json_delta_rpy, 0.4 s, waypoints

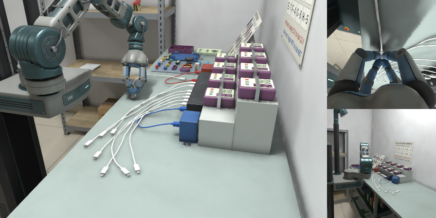R 320 208 841, 6 -43 -90, 86 -43 26, 9, tips 0 -17 157, 16 0 157, 0 11 158, -9 0 158. Base. Camera 743 -795 1276, -26 86 -44, 96 28 -1

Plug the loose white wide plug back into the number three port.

{"arm": {"position": {"x": 31.6, "y": 10.2, "z": 59.2}, "rotation": {"roll": 1.9, "pitch": 0.3, "yaw": 7.9}, "grip": 0.00, "thumb": {"thumb_x": 0.0, "thumb_y": 4.2, "thumb_z": -2.0}, "index": {"index_x": -6.0, "index_y": 0.0, "index_z": -3.0}, "middle": {"middle_x": 0.0, "middle_y": -6.7, "middle_z": -3.2}, "ring": {"ring_x": 6.7, "ring_y": 0.0, "ring_z": -3.3}}}
